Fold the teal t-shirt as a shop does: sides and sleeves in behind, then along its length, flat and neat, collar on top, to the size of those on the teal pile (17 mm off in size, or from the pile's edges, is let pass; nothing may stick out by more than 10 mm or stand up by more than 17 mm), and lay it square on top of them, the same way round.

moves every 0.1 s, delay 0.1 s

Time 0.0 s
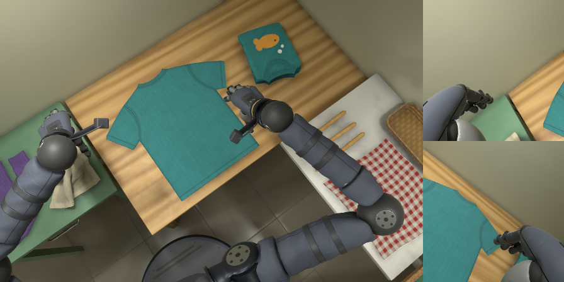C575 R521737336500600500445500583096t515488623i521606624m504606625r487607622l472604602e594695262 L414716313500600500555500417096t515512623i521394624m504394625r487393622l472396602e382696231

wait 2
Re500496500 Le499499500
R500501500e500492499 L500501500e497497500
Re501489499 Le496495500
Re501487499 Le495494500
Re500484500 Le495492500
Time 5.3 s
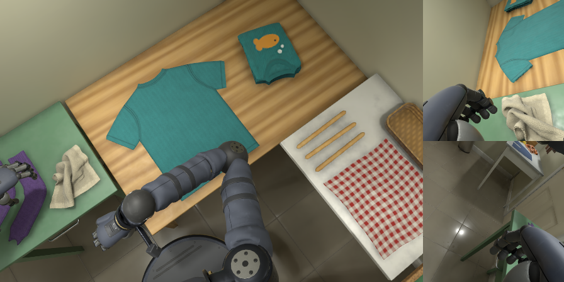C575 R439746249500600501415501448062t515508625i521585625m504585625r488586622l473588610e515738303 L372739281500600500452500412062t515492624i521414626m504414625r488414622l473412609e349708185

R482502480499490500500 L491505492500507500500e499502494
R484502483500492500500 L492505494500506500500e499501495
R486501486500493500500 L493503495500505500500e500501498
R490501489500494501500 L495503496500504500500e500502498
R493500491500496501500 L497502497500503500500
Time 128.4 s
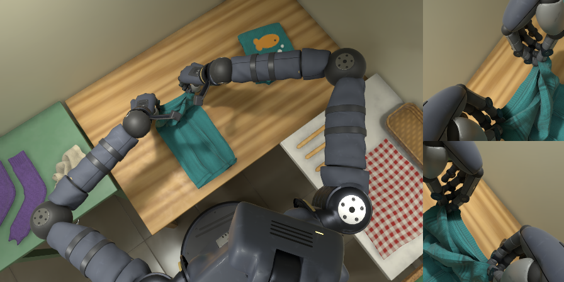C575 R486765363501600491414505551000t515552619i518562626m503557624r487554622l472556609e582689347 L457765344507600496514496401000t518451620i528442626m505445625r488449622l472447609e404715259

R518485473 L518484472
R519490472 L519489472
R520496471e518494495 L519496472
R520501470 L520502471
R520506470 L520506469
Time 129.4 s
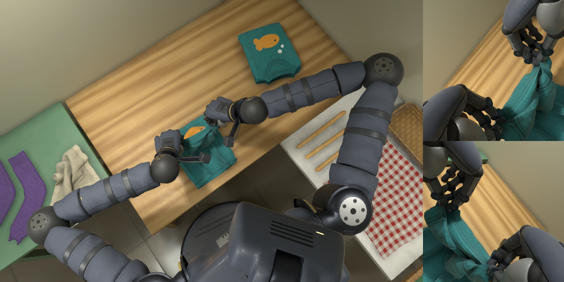C575 R506762333501600491414505551000t515552619i518562626m503557624r487554622l472556609e602688343 L477763314507600496514495401000t518451620i528442626m505445625r488449622l472447609e403718256

R513522481 L512522481e504515500
R511521485 L511521484
R508519489 L508518488
R506516491 L506516491
R504510494 L504511494
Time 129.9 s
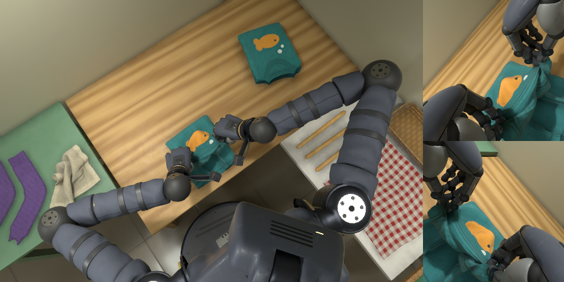C575 R513773324501600491414506551000t515552619i518562626m503557624r487554622l472556609e604696343 L483773304507600496514495401000t518451620i528442626m505445625r488449622l472447609e406725256

R503506496 L502506496
L500503497
L500501499
R500500500
hold
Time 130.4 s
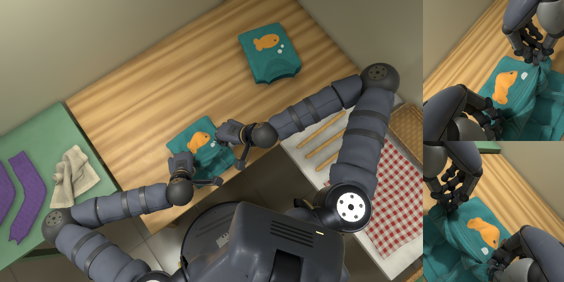C575 R514777322501600491414506551000t515552619i518562626m503557624r487554622l472556609e605698343 L485777302507600496514495401000t518451620i528442626m505445625r488449622l472447609e406728256

hold
R499498502 L499498501
R497496504501500500500 L497496503501500500500
R495491507502500501500 L495492506502500501500
R493487510502500501500 L494489508502500502500
R491483514503500502500 L492485511502500502500
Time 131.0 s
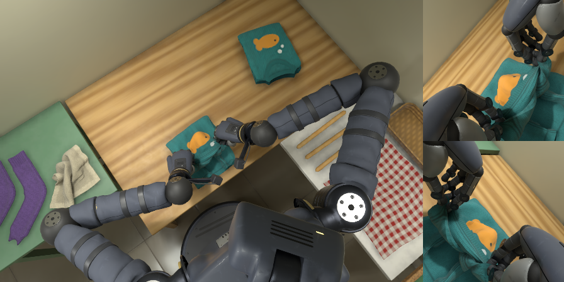C575 R513775324501600492414505550000t515552619i518562626m503557624r487554622l472556609e604697343 L483775304507600497514497401000t518451620i528442626m505445625r488449622l472447609e406727255

R490480516504500503500 L490481515503500502500
R489476518504500503500e498484499 L489479517504500503500e496484503
R488475519504500503500 L489478516505500503500e496481503
R487474520505500503500 L488477517505500503500e496484501
R487474519505500503500 L488477517504500503500e496487500
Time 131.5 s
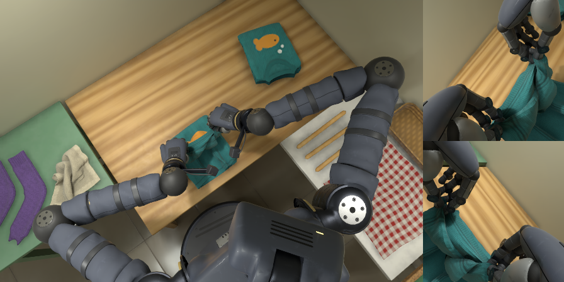C575 R507764333496600499414497550000t515552619i518562626m503557624r487554622l472556609e604690343 L478765312502600504514503401000t518451620i528442626m505445625r488449622l472447609e404719257

R486474521505500503500 L488478517504500503500e498486501
R486474520505500503500 L488478518505500503500
R489474516504500503500 L489478516505500503500
R493474511504500503500 L491478512505500503500
R497477505504500503500 L494480508504500503500
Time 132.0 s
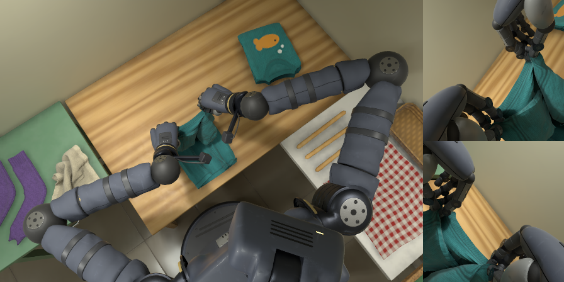C575 R500750343491599507414488550000t515552619i518562625m503557624r487554622l472556609e602683342 L472753321497599512513512402000t518451620i528442626m505445625r488449622l472447609e403712257

R500481501503500502500 L497483504503499502500
R501486500502500501500 L499488502502500502500
R500491500502500501500 L500493501502500501500
R500496499 L500497500
hold
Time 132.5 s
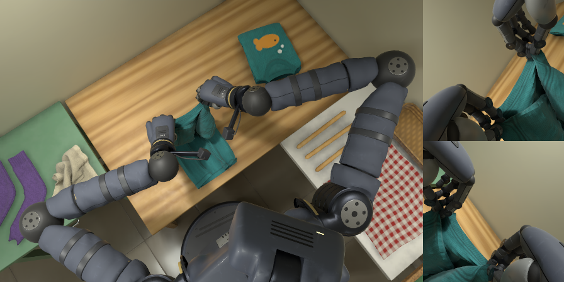C575 R499741345487598513414483549000t515552619i518562625m503557624r487554622l472556609e604680341 L470745324493598518513519403000t518451620i528442626m505445625r488449622l472447609e402708258

hold
hold
hold
hold
hold
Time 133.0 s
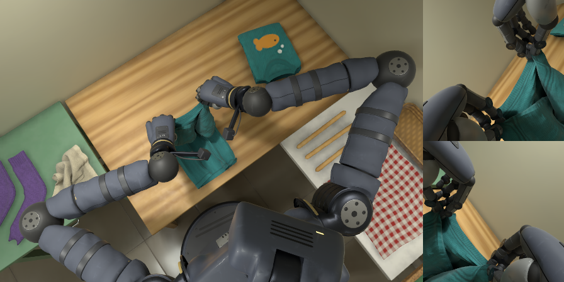C575 R499740344487598513414482549000t515552619i518562625m503557624r487554622l472556609e604680341 L470745324493598518513519403000t518451620i528442626m505445625r488449622l472447609e402708258

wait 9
R500500501 L499500501
R499501503 L498501502
R497503504499500500500 L497503503499500500500
R496505506e494498501 L496504505
R494507508499500499500e492500503 L495506508499500499500
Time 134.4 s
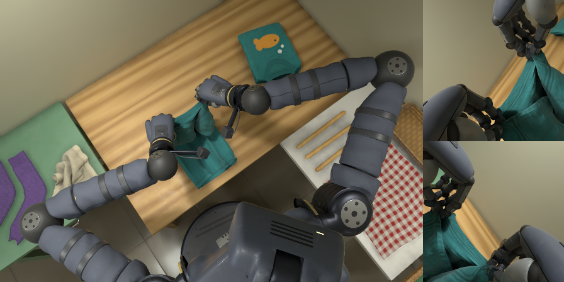C575 R498741346487598512414483549000t515552619i518562625m503557624r487554622l472556609e603681341 L469746325493598517513518402000t518451620i528442626m505445625r488449622l472447609e402709257

R493509510e492503504 L494508509499500499500
R492512511499500499500e490504504 L492510510499500499500
R492514513498500499500 L492512512499500499500
R491515515498500499500 L491513513498500499500e500502499
R491517515498500499500 L491514513498500499500
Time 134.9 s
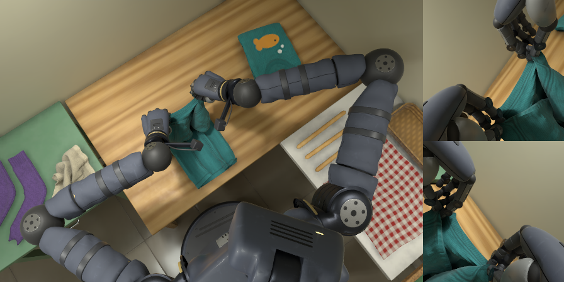C575 R494747352489599509414486549000t515552619i518562625m503557624r487554622l472556609e599682343 L465751331495599515513515402000t518451620i528442626m505445625r488449622l472447609e402711256

R493518512498500499500 L492515512498500499500
R495516507498501499500 L494515508498500499500
R502512497498500498500 L500512500498500498500
R508510488 L505510492498500498500
R513508482498500499500 L510508485498500499500
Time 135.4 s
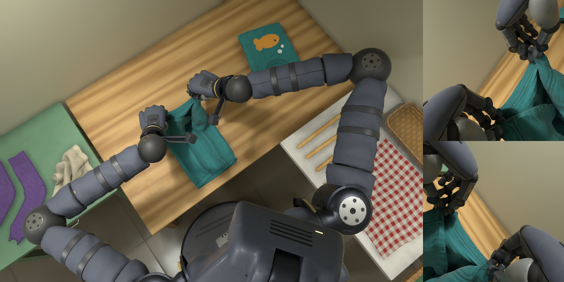C575 R492756354492600505414490550000t515552619i518562625m503557624r487554622l472556609e594685345 L463759334498599511513511401000t518451620i528442626m505445625r488449622l472447609e402713256

R514507480498500499500 L512506482498500499500
R513506480498500499500e509500498 L511506483498500499500
R512506481498500498500 L510506483498500498500
R512505482498500498500 L510505483498500498500
R513505482 L511504484498500499500e501502502
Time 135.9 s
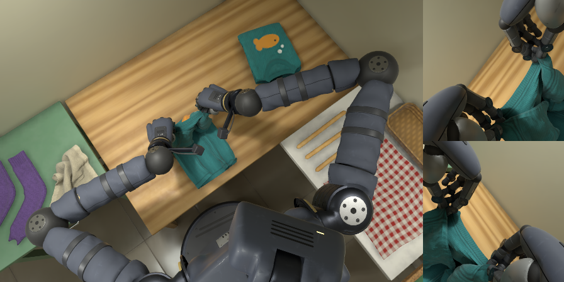C575 R500760343495600502414494550000t515552619i518562625m503557624r487554622l472556609e599687344 L470762324501600507514507401000t518451620i528442626m505445625r488449622l472447609e402717255

R513506482498500499500 L511505485498500499500e502501503
R512507483498500498500 L511507485498500499500
R511509484498500498500 L509509486498500499500
R510511485498500499500 L508511486498500499500
R509513485498500499500 L508512487498500499500
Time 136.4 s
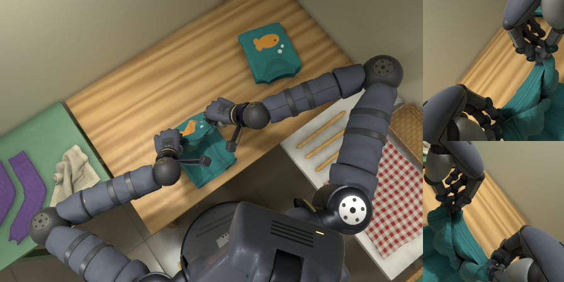C575 R506764334497600499414498550000t515552619i518562625m503557624r487554622l472556609e603691343 L475766316503600503514503401000t518451620i528442626m505445625r488449622l472447609e403719255

R510514486498500499500 L509513488498500499500
R510516487498500498500e501508500 L508515488498500499500
R509517487498500498500e501507501 L507515488498500499500
R509517486498500499500 L507515488498500498500
R509517486498500499500 L508515488498500498500
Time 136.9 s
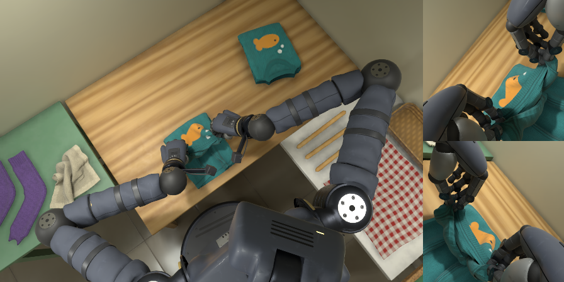C575 R510772327499600495413501550000t515552619i518562625m503557624r487554622l472556609e604695343 L479773311504600500514500401000t518451620i528442626m505445625r488449622l472447609e404724255

R510517486 L508515488498500499500
R509515487499500499500 L508514488
R509515488499500499500t504520488 L508514488499500499500
R508515488499500499500 L507513489498500499500
R507513489499500499500 L506512490e503507502
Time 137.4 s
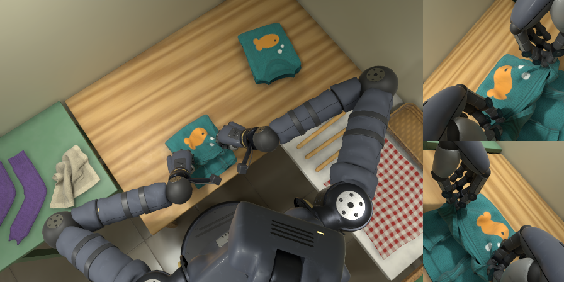C575 R516781319501600493414504550000t515552619i518562625m503557624r487554622l472556609e606703342 L484782304507600497514496401000t518451620i528442626m505445625r488449622l472447609e407731253

R507511490499500499500e500506500 L506511491
R506510492 L504508493499499499500
R504507494499500500500 L503506494
R503505496 L502504496
R502503498 L501503498
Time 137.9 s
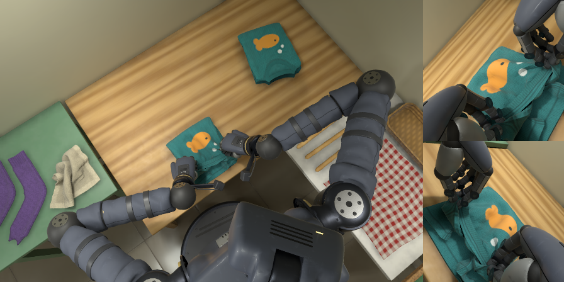C575 R518786316501600491414505550000t515552619i518562625m503557624r487554622l472556609e606706342 L486786300508600496514495401000t518451620i528442626m505445625r488449622l472447609e408733253

hold
hold
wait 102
R500500500
R499500501 L499500501 B499500498
R498500502 L498500502 B497500497
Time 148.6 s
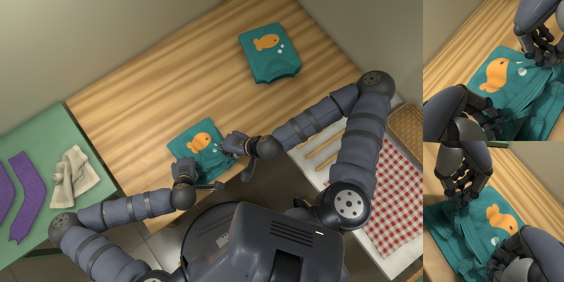C575 R518786315501600491414506550000t515552619i518562625m503557624r487554622l472556609e606707342 L486786300508600496514495401000t518451620i528442626m505445625r488449622l472447609e408734253

R497500504 L497500503 B496500495
R496500504 L496499503 B495500494
R495500505500499499500 L495499504500499500500 B494500492
R494499506 L494500505 B492500490
R492499508500498500500 L493500506500499500500 B491500489
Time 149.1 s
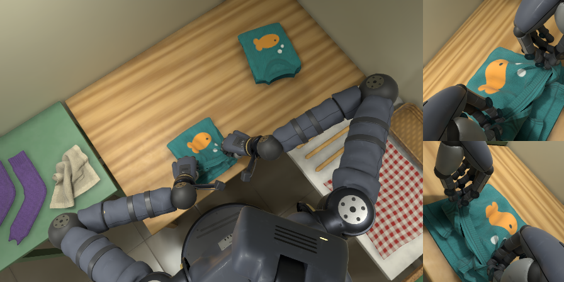C575 R519786316502600491414506551000t515552619i518562626m503557624r487554622l472556609e608706339 L487786301508600496513495401000t518451620i528442626m505445625r488449622l472447609e409733253

R491500508 L492500506500498500500 B490500488
R490500509500498500500 L491500506500498500500 B489500487
R489500510500498500500 L489500507500498500500 B488500485
R488499511500498500500 L487500508500497500500 B488500484
R486499511500497500500e487492506 L487500508500497500500 B487500484
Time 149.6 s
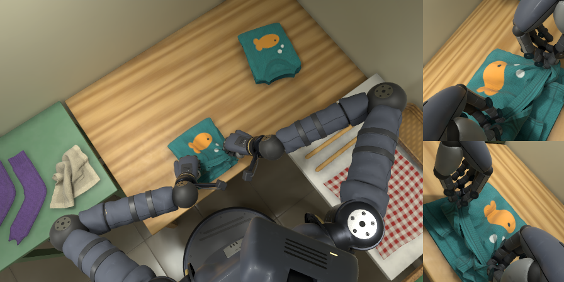C575 R521786316502600491415506552000t515552619i518562626m503557624r487554622l472556609e611704332 L488786301508600495511495401000t518451620i528442626m505445625r488449622l472447609e410731252

R485500512500497500500e484492506 L487500508500497500500e495493496 B486500483
R484500512500497500500e484494506 L485500509500497501500e494491496 B485500482
R484500513501497500500e484494506 L485499509500497500500 B484500480
R484500513501497500500 L485500509500497500500 B484500480
R483500513500497500500 L484500510500496500500 B483500479
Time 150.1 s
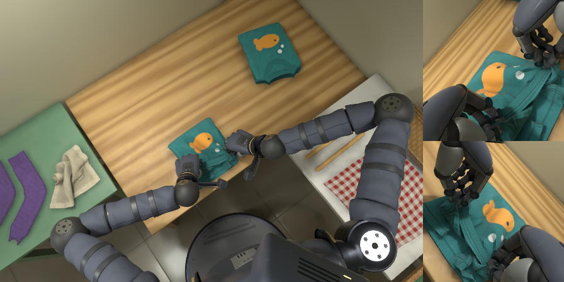C575 R522786316502600491416506553000t515552619i518562626m503557624r487554622l472556609e613700321 L489786302508600495510494401000t518451620i528442626m505445625r488449622l472447609e413728249

R481499514500496500500 L484499510500496500500 B483500479
R481500515500496500500 L483500509500496500500 B483500479
R481499514500496500500 L482500509501496500500 B483500479
R481500514500496500500 L482500510500496500500 B483500479
R481500514500496500500 L482500510500496501500 B483500479
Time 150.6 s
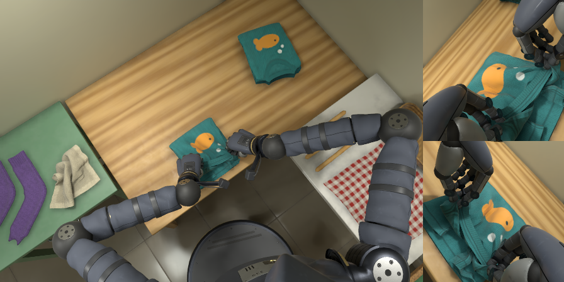C575 R523786317502600491416507553000t515552619i518562626m503557624r487554622l472556609e613698312 L490786303508600496510495401000t518451620i528442626m505445625r488449622l472447609e415726247

R481500514500496500500 L483500510500496500500e495493495 B483500479
R481500514500497500500 L483500509500496500500e494493494 B483500479
R482499514501497500500 L482500509500496500500e494494494 B483500479
R482499513501496501500 L483500508500496500500 B484500480
R482500513500496501500e476495504 L483499508500496500500 B484500481
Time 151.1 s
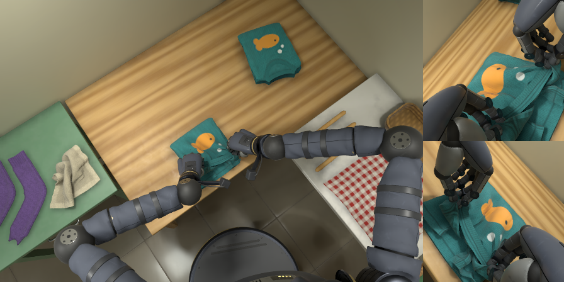C575 R524786317502600491416506554000t515552619i518562626m503557624r487554622l472556609e612695301 L491786303508600495509495401000t518451620i528442626m505445625r488449622l472447609e417723245

R482500512500496500500 L483500508500496500500 B485500482
R482500512500496500500 L484500507500497500500 B486500483
R483500511500497500500 L485500506500497500500 B487500483
R484500510500497500500 L485500507500497501500 B487500485
R485499509501497500500 L486500506500497501500 B488500486
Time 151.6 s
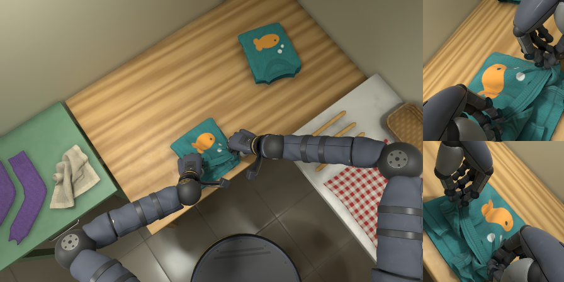C575 R524786317501600491416506554000t515552619i518562625m503557624r487554622l472556609e608694289 L491786303507600495509494401000t518451620i528442626m505445625r488449622l472447609e420721242

R486500508501497500500 L487500504500497500500 B489500487
R487500508500498500500 L488500504500497500500 B491500488
R488500507500498500500 L489500504500497500500 B492500490
R489500506500498500500 L489500503500497500500 B493500492
R490501504500498500500 L490500502 B494500493
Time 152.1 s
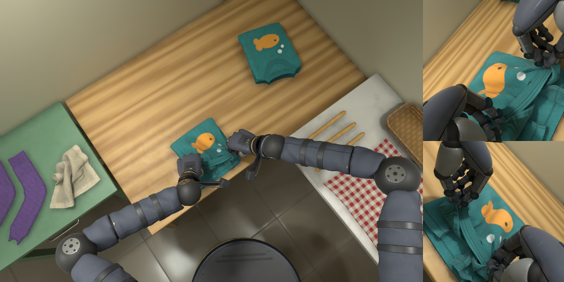C575 R523786317501600491416506553000t515552619i518562625m503557624r487554622l472556609e608697283 L490786303507600495510495401000t518451620i528442626m505445625r488449622l472447609e420720240

R491499504500498500500e490503501 L492500501500498500500 B495500494
R493500503 L494500500 B496500496
R494500501500499500500 L494500500500499500500 B497500498
R496500500500499500500 L495500499500499500500
R497500500500499500500 L497500499
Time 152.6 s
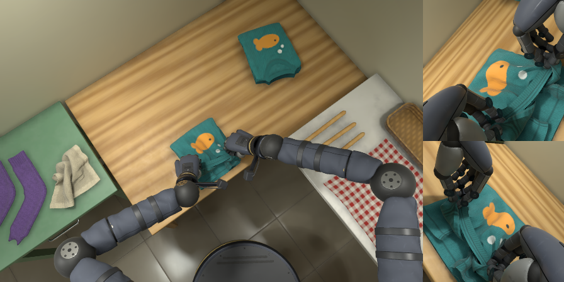C575 R521786316502600491415506552000t515552619i518562625m503557624r487554622l472556609e606699280 L488786302508600495511495401000t518451620i528442626m505445625r488449622l472447609e420719238

R497500500 L498500499
hold
hold
hold
hold
R501501498501500501500 L501500498501500501500
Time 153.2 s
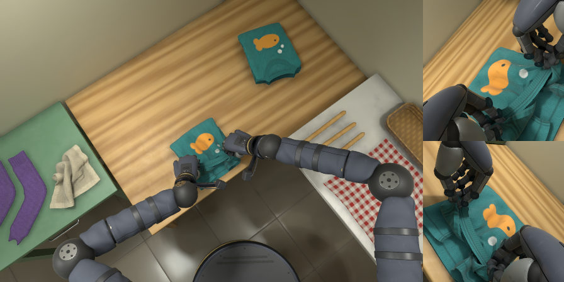C575 R520786316502600491415506552000t515552619i518562625m503557624r487554622l472556609e605699280 L488786301508600495512495401000t518451620i528442626m505445625r488449622l472447609e419719237

R502501497503500502500e508501499 L502501496503500502500e500501500
R505502494506500503500e514503499 L504502493506499504500e501506499
R506503492508499505500 L505502491508499505500e503510499
R506503491508499506500 L506503489508499505500e503509500
R507504492507499505500 L505504490508499505500
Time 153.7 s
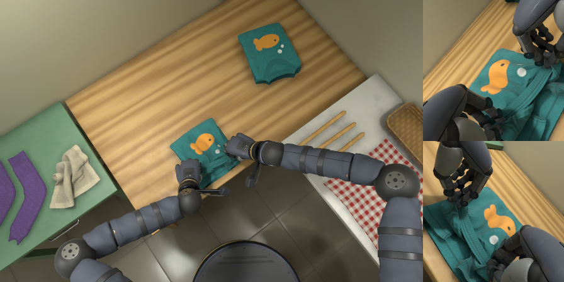C575 R521787314497600499414498551000t515552619i518562625m503557624r487554622l472556609e609700279 L489787299503600503513503401000t518451620i528442626m505445625r488449622l472447609e420721236

R505503494506499504500 L504503492506499504500
R503502496505500503500 L503501495504499503500
R502501498 L502501497
hold
R500499500
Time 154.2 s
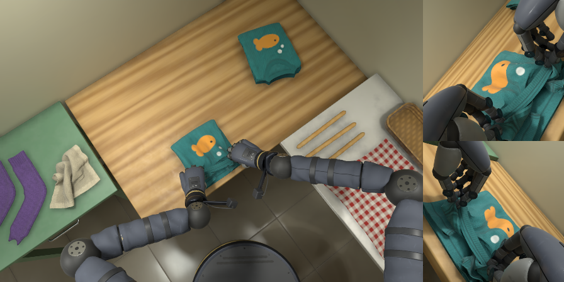C575 R523788312490599508414487550000t515552619i518562625m503557624r487554622l472556609e618707277 L491788296496599513514513402000t518451620i528442626m505445625r488449622l472447609e421725237

hold
Lm500510495
R501500500t503515492i502480493m501494498l500501500 L500500499t501482490i492517492m499508496r500499500l500499501
R502500499t501501500i502488497m501498500r500503500l500503500 L500500497t499496498i493510496m499503498r500496500l500496501
R503500497t500483505i503499500m501505501r500508500l500507500 L500500495t498515504i496498499m500494500r500489500l500491500
R505500496t499484505i502497500m500502501r500504500l500504500 L500500494t500515505i499500499m501498500r500493500l500493500
